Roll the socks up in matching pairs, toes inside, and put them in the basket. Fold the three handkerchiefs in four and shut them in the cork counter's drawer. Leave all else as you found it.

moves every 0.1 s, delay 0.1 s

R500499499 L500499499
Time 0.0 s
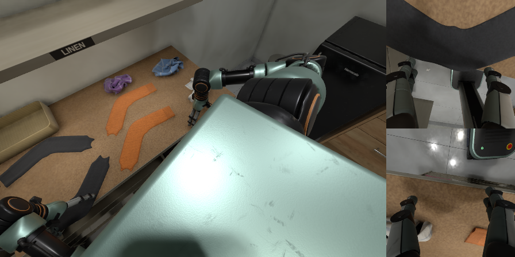C562 R508662358500600500439500421126t500425646i512574647m488574647e582580341 L387662247500600500561500579126t500575645i512426647m488426647e446630201 E447562

E509498
E533493
E567485
E601477
E626472
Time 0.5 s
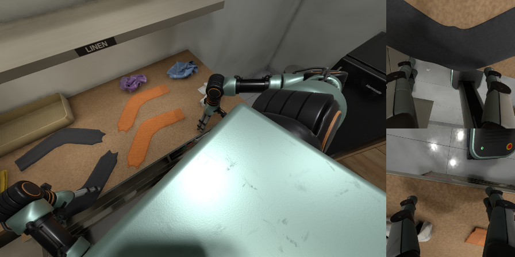C559 R534662352500600500423500436126t500425646i512574647m488574647e602581320 L391662271500600500577500564126t500575645i512426647m488426647e440630213 E460559

E637470
E631471
E612475
E578482
hold
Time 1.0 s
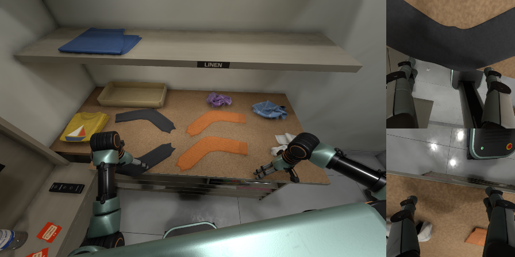C551 R593664310500600500400500490126t500425646i512574647m488574647e631583245 L430664323500600500600500510126t500575645i512426647m488426647e437632249 E494551

hold
hold
hold
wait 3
E508500
E530498
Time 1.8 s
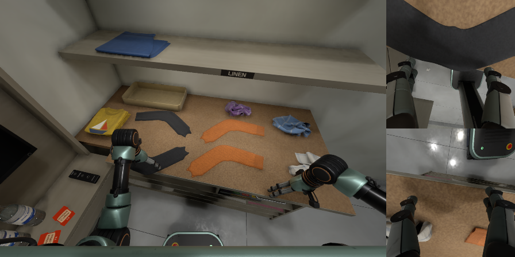C550 R600665300500600500400500500126t500425646i512574647m488574647e632584230 L439665329500600500600500499126t500575645i512426647m488426647e439633255 E500550

E562495
E597491
E624488
E638487
E637487
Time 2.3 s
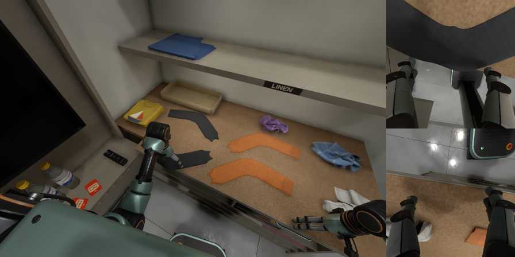C548 R616665262500600500406500533126t500425646i512574647m488574647e623584187 L474665343500600500594500467126t500575645i512426647m488426647e449633273 E519548

E622489
E593492
E556495
hold
hold
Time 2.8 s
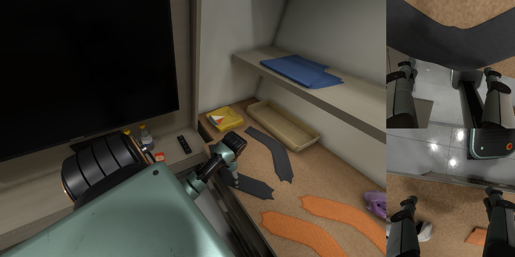C545 R612666191500600500440500580126t500425646i512574647m488574647e576585124 L539666338500600500560500420126t500575645i512426647m488426647e479634293 E553545

hold
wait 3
E498500
E485499
E462496
E432493
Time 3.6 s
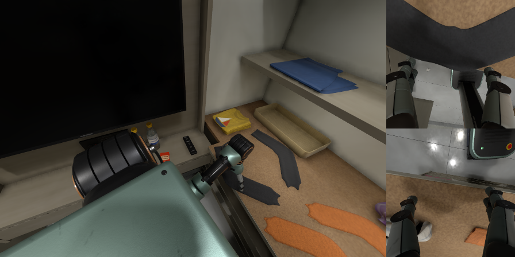C545 R611666189500600500442500582126t500425646i512574647m488574647e573585123 L541666337500600500558500418126t500575645i512426647m488426647e480634294 E554545

E402490
E374488
E353486
E338484
E329483
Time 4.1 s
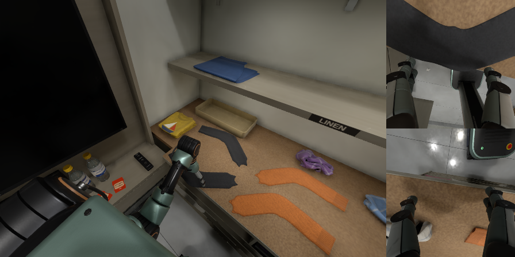C541 R617667259500600500406500535126t500425646i512574647m488574647e622586183 L476667343500600500594500465126t500575645i512426647m488426647e450635273 E520542

E330483
E339484
E355485
E377487
E404490
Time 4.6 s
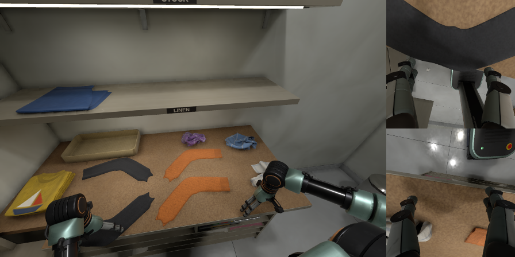C537 R564669334500600500409500459126t500425646i512574647m488574647e621587284 L405668294500600500591500541126t500575645i512426647m488426647e436636226 E475537

E436494
hold
hold
hold
hold
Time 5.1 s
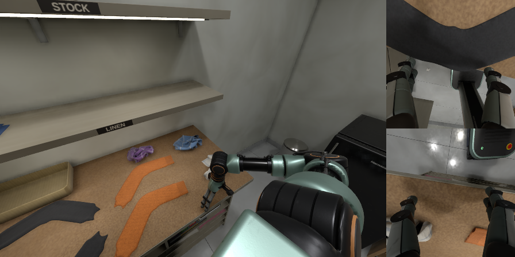C535 R524669350500600500429500430126t500425646i512574647m488574647e595588323 L389669258500600500571500570126t500575645i512426647m488426647e442637204 E455535

hold
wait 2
R501496499 L500498499
R501491499e500491501 L500492499e500492500
R500483498e500486498 L500483499e500483500
R500476498e500477500 L500476499e500478500
